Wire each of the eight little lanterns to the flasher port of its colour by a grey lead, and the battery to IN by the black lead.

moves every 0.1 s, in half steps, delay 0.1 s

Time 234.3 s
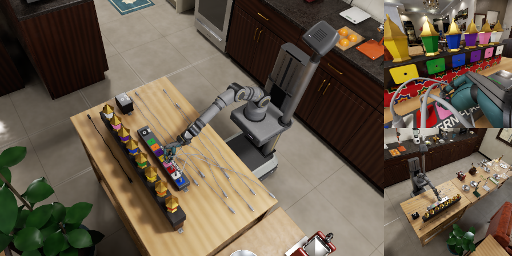C553 R490847454485566427402500521001t516529605i521546606m505538552e580797535

R497492501t503517494
R497482501
R498468504501498503500t503516494
R501460507506496505500t501511496i494489495
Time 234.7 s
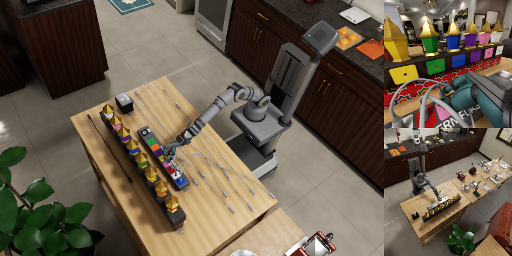C553 R490846454485566427402500521000t517529605i521546606m505538552e580797536

R502456514514494511500t500508498i494491497
R503458521524492519500t500509498i495491497m500500501
R504458529531490524500t497506498m500499502
R504460533534488526500t497506498i500494497
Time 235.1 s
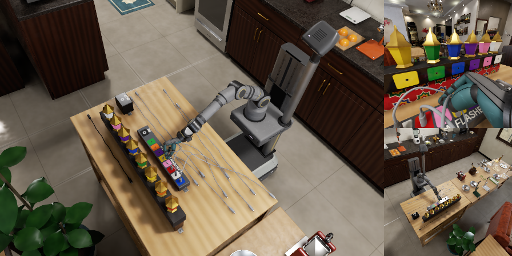C553 R490841456484569430402496518000t517533604i515542605m505538553e581794537

R506468534533488523500t498508497i502492496m501500500
R504480524i501492497m500501499
R503492512513496506500t500508497
R500498504t500510497i502490496
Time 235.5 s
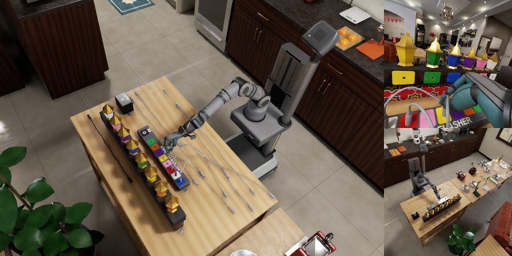C553 R490834462477579444403478509000t514534604i514542605m506538554e585789539

Rt500511496i502488495
hold
Rt500512496i501488495
hold
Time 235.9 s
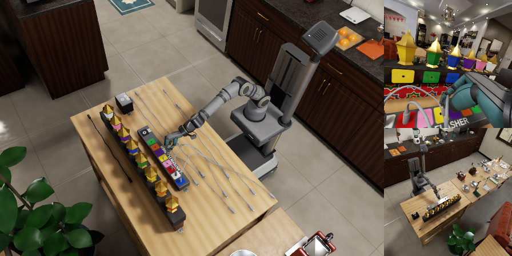C553 R490834463477580445403477508000t513534604i514542605m505538553e585789539

R501498503502500501500
R503496508505498503500t501512495i500487494
R507492512511496505500
R510490516514494507500
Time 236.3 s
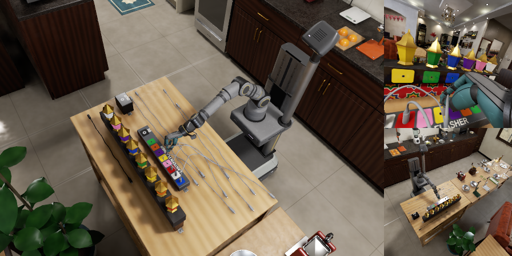C553 R491834463477581446403477507000t513535604i517542605m505538553e585789539

R511488519517494506500
R511488519519494507500
R511488523521492508500
R513490529522492509500
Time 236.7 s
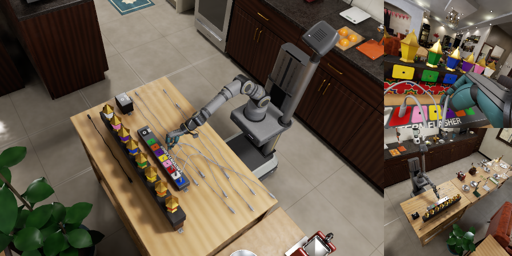C553 R492833465476584451404473502000t513535604i514542605m505538553e587786541

R514492540529492510500
R515496556535492510500
R516500568542490509500
R515500574544490510500
